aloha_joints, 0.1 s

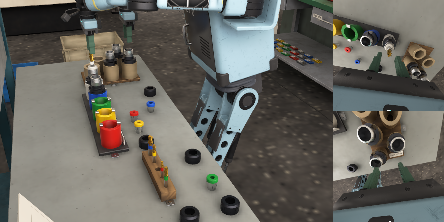R joints 116 73 -121 139 -99 76 -114, 290 -304 182, 1 0 -100, -1 -100 0, 54. L joints 105 -7 -101 62 -81 82 -111, 483 -91 223, 0 0 -100, 2 -100 0, 38. Torso joints 506. Base. Camera 652 1359 727, -27 -83 -48, -95 31 0
[1.833, -0.125, -1.759, 1.079, -1.405, 1.433, -1.936, 0.34, 2.033, 1.271, -2.106, 2.418, -1.727, 1.329, -1.984, 0.49, 0.506, 0.000, 0.000, 0.000]

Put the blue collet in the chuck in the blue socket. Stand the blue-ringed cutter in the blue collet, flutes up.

[1.879, 0.001, -1.751, 1.254, -1.397, 1.436, -1.813, 0.32, 2.030, 1.147, -2.116, 2.429, -1.732, 1.291, -1.854, 0.49, 0.505, 0.000, 0.000, 0.000]
